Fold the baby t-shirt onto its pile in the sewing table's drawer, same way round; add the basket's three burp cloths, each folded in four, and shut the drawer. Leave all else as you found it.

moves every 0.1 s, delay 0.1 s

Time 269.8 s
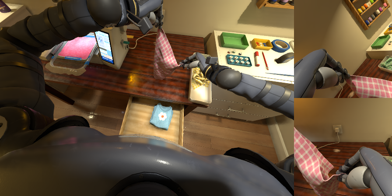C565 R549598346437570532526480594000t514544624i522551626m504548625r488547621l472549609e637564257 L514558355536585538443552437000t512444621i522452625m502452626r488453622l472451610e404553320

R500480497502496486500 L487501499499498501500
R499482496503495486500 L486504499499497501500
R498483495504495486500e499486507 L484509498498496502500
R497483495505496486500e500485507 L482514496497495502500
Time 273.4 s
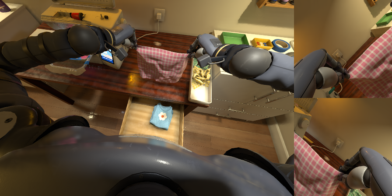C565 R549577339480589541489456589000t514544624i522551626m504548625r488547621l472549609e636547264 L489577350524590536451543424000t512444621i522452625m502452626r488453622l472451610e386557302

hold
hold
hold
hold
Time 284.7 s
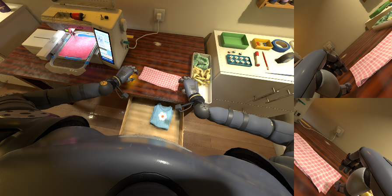C565 R556630335491581558490442581025t515526625i521566625m504566625r488567622l473569609e632582253 L484630351532583545450555434025t515473624i521434625m504433625r488433622l472431609e384583283

R509481495491500498500t500501500 L498487499491510507500
R509481496491500499500 L498488500491509507500
R508484496492500499500 L498491500492508506500
R507487497494501499500 L499494501493507505500
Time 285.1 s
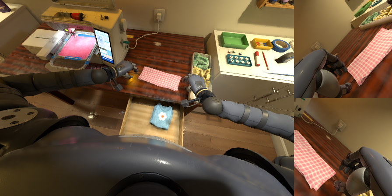C565 R560622332493589546489454588024t515527625i521566625m504566625r488567622l473569609e636573252 L482624350527592529434540436025t515473624i521434625m504433625r488433622l472431609e381569291

R505490499496501499500 L500496500494505504500
R503493500497500499500 L500497500496503503500
R502496500 L500499500498502502500
hold
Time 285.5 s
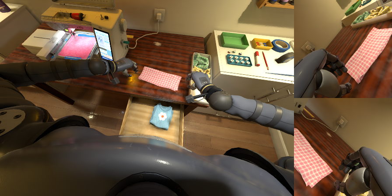C565 R562618331495592539489460591024t515527625i521566625m504566625r488567622l473569609e638568251 L482622350523595520427530439025t515473624i521434625m504433625r488433622l472431609e382562295

hold
hold
hold
L503500501500502500500t500504500i500495500m500496500r500495500l501495500
L505500501500504501500t500509500i500490500m500490500r500490500l501490500
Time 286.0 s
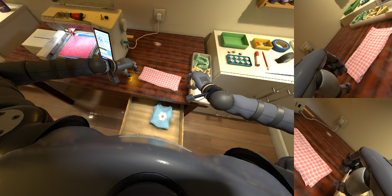C565 R562618331495592539489461591024t515527625i521566625m504566625r488567622l473569609e638568251 L482623350523596519426529439025t515473624i521434625m504433625r488433622l472431609e382562295

L507500502500506502500l500491500
L510500502499508502500
L514501502499511503500
L515501503499513504500e516484523
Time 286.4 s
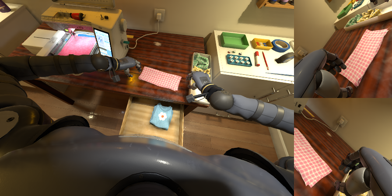C565 R562618331495592539489461591024t515527625i521566625m504566625r488567622l473569609e638568251 L486623351522596515419527447043t515482624i521424625m504424625r488423622l472421610e385560300

L517501504499514504500e519481525
L518501504499513504500e520481524
L518502503499513503500e523485523
L518502504499513503500e522491520
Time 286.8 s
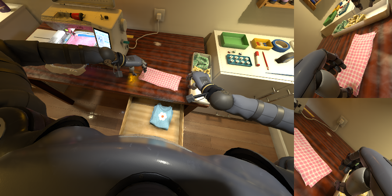C565 R562618331495592539489461591024t515527625i521566625m504566625r488567622l473569609e638568251 L493623352518598510409521465043t515482624i521424625m504423625r488423622l472421610e393553310

L519502504499513504500
L520503504499514504500
L520503504499514503500
L520504503499513503500
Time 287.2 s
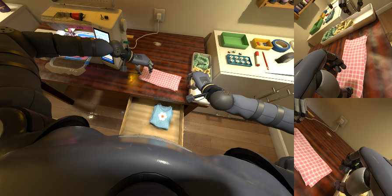C565 R562618331495592539489461591024t515527625i521566625m504566625r488567622l473569609e638568251 L502625354514599504402515485043t515482624i521424625m504423625r488423622l472421610e403552318

L521505503499513504500
L522505504499514504500
L522505504499514504500
L522507504500513504500e531505512
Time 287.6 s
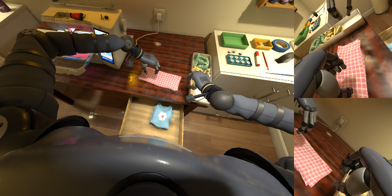C565 R562618331495592539489461591024t515527625i521566625m504566625r488567622l473569609e638568251 L511627356509600500401509506043t515482624i521424625m504423625r488423622l472421610e414557325

L522513504500513504500
L523517504501512504500
L521519503501511503500
L518517502501509503500
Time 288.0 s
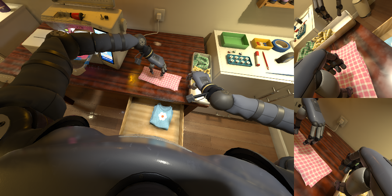C565 R562617331495592539489461591024t515527625i521566625m504566625r488567622l473569609e638568251 L521633357503600499403503525043t515482624i521424625m504423625r488423622l472421610e429561330

L513513502501507502500
L509510502501505501500
L504505501
hold
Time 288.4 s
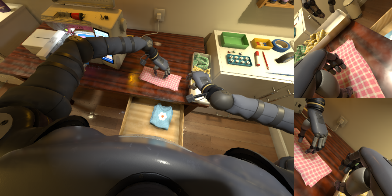C565 R562617331495592539489461591024t515527625i521566625m504566625r488567622l473569609e638568251 L526639358500600499406501534043t515482624i521424625m504423625r488423622l472421610e440566331

L500500500
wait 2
L500502500
L500504500
L500506500
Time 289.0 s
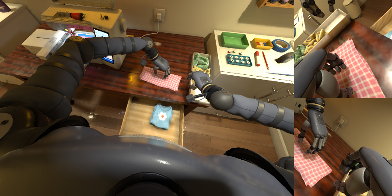C565 R562617331495592539489461591024t515527625i521566625m504566625r488567622l473569609e638568251 L526639358500600500406500534043t515482624i521424625m504423625r488423622l472421610e441566331

L500507500
L500508500
L499508500
L499507500
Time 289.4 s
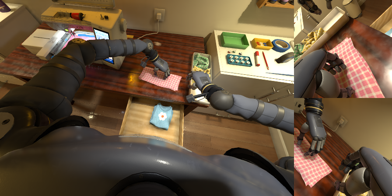C565 R562617331495592539489461591024t515527625i521566625m504566625r488567622l473569609e638568251 L526642358500600500406500534043t515482624i521424625m504423625r488423622l472421610e441568330

L500505500
Le502497501
hold
L500501500
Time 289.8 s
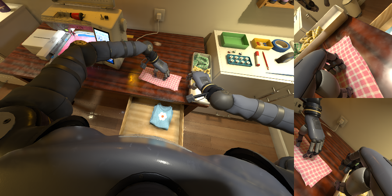C565 R562617331495592539489461591024t515527625i521566625m504566625r488567622l473569609e638568251 L526644358501600500406501534043t515482624i521424625m504424625r488423622l472421610e442569330

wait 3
L500502500t501501500
hold
Li500499500
hold
hold
Lt500495500i500505500m500505500r500505500l500504500
hold
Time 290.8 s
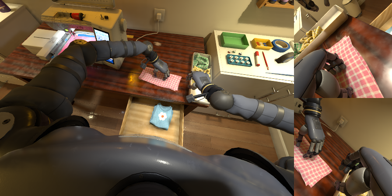C565 R562618331495592539489461591024t515527625i521566625m504566625r488567622l473569609e638568251 L526644358501600500406501534044t515483624i521424625m504424625r488423622l472421610e442569330

Li500505500m500505500r500505500l500504500
Lt500496500i500505500m500505500r500506500l500504500
Lt500496500i500505500m500505500r500506500l500504500
Lt500496500i500505500m500505500r500506500l500505500
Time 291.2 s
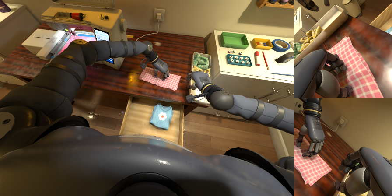C565 R562618331495592539489461591024t515527625i521566625m504566625r488567622l473569609e638568251 L526644359501600500406501534035t515479624i521429625m504430625r488430622l472426610e442569330

Lt500495500i500505500m500505500r500506500l500505500
Lt500495500i500505500m500505500r500506500l500506500
Lt500495500i500505500m500505500r500506500l501506500
Lt500494500i500505500m500505500r500506500l501506500
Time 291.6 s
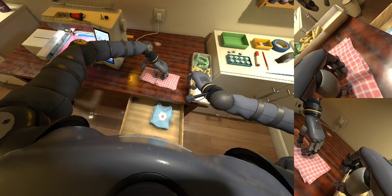C565 R562618331495592539489461591024t515527625i521566625m504566625r488567622l473569609e638568251 L526644359500600500406500534024t515475625i521436625m504436625r488438622l472433610e442569330

Lt500494500i500505500m500505500r500506500l500506500
Lt500494500i500505500m500505500r500506500l500506500
Lt500493500i500506500m500505500r500506500l500506500
Lt500493500i500506500m500505500r500506499l500506500
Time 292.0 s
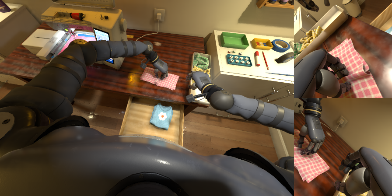C565 R562618331495592539489461591024t515527625i521566625m504566625r488567622l473569609e638568251 L526644359500600500406500534013t515470625i521441626m504442625r488445622l472441610e442569330

Lt500492500i500507500m500505500r500506499l500506500
Lt501491499i500508499m500505500l500506500
Lt501491499i500508498m500506500
Lt501494499m500506499
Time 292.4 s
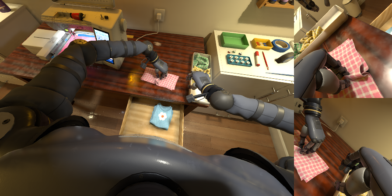C565 R562618331495592539489461591024t515527625i521566625m504566625r488567622l473569609e638568251 L526644359501600500406501534002t514465626i521447626m504447626r488452621l472448610e442569330

Lt502480493i498511496m500505497
Lt504466485i497517492m501508495
Lt506456477i497523488m501511493
hold
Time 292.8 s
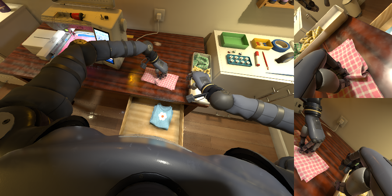C565 R562618331495592539489461591024t515527625i521566625m504566625r488567622l473569609e638568251 L526644359501600500406501534000t514463626i522449626m504449626r488453621l472450610e442569330

Li496523489
hold
Li497524488
Li497524488
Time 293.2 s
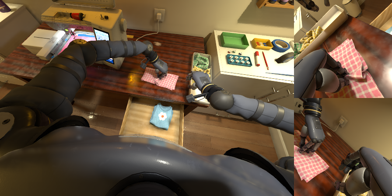C565 R562618331495592539489461591024t515527625i521566625m504566625r488567622l473569609e638568251 L526644359501600500406500534000t513462625i521449626m501449626r488453621l472450610e442569330

hold
hold
hold
hold
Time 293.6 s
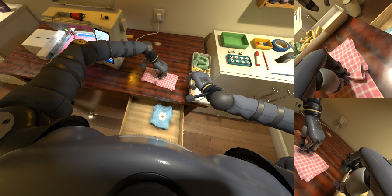C565 R562618331495592539489461591024t515527625i521566625m504566625r488567622l473569609e638568251 L526644359500600500406500534000t513462625i522449626m501449626r488453621l472450610e442569330

L500502499
L500499499
L500495499
L500489500
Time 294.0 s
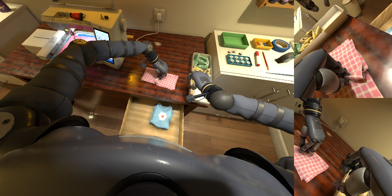C565 R562618331495592539489461591024t515527625i521566625m504566625r488567622l473569609e638568251 L526644358500600500406500534000t513462625i522449626m501449626r488453621l472450610e442569330

L500483501
L500478500
L500475499500499501500
L500474499500498501500
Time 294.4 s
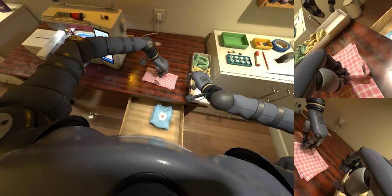C565 R562618331495592539489461591024t515527625i521566625m504566625r488567622l473569609e638568251 L526637358501600500406501534000t513461625i522449626m501449626r488453621l472450610e440565331

L499474499500497500500e492483502
L498474498500497500500e490482501
L497475497500496500500e490482501
L496475497500495500500e488481500
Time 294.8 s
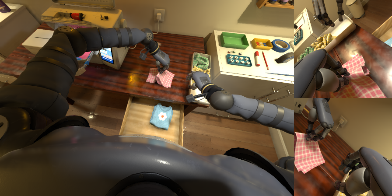C565 R562618331495592539489461591024t515527625i521566625m504566625r488567622l473569609e638568251 L526626358500600500405500530000t513460625i522449626m501449626r488453621l472450610e436558332

L496476496499494499500
L495478495499490499500
L493481495500487498500
L491483494500486498500
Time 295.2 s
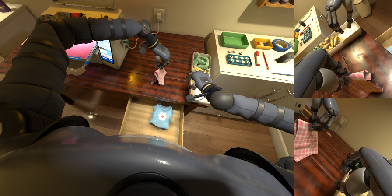C565 R562617331495592539489461591024t515527625i521566625m504566625r488567622l473569609e638568251 L524615356501600500402501519000t512460625i522449626m501449626r488453621l472450610e430550331

L490484493499487498500
L491487493499488498500
L492490493500490499500e485484494
L494493495500493499500e492485496
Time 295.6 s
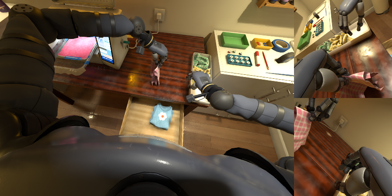C565 R562617331495592539489461591024t515527625i521566625m504566625r488567622l473569609e638568251 L520608353504600500400504499000t512460625i522449626m501449626r488453621l472450610e422543329

L496496496500495499500e494491497
L497498498
hold
L500500500
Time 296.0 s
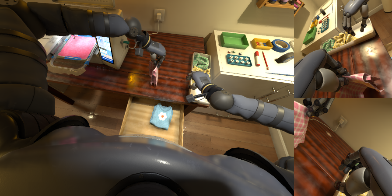C565 R562618331495592539489461591024t515527625i521566625m504566625r488567622l473569609e638568251 L518606351505600501401505491000t512460625i522449626m501449626r488453621l472450610e418539327

hold
hold
hold
hold
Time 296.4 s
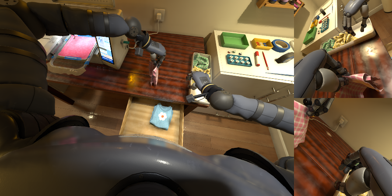C565 R562618331495592539489461591024t515527625i521566625m504566625r488567622l473569609e638568251 L518606351505600500401505491000t512460625i522449626m501449626r488453621l472450610e418539327

hold
hold
L499500495500498500500
L497500490500497501500
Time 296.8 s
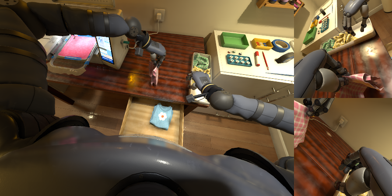C565 R562618331495592539489461591024t515527625i521566625m504566625r488567622l473569609e638568251 L518606351505600500401505491000t512460625i522449626m501449626r488453621l472450610e418539327

L494500486499496502500
L493500481499495502500
L492500476500493503500
L490501472499491503500e494481494
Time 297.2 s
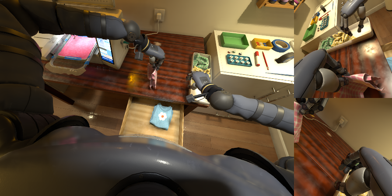C565 R562618331495592539489461591024t515527625i521566625m504566625r488567622l473569609e638568251 L516606345503600500401503485000t512460625i522449626m501449626r488453621l472450610e416535326

L488502470499490503500e494486494
L488503470499490504500
L488504471498489505500
L488505472498488505500
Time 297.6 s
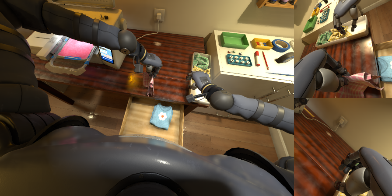C565 R562618331495592539489461591024t515527625i521566625m504566625r488567622l473569609e638568251 L511607332498600499404498471000t512460625i522449626m501449626r488453621l472450610e413530323

L487506473498488504500
L487507475498487504500
L487510479498486504500
L488513484499485502500
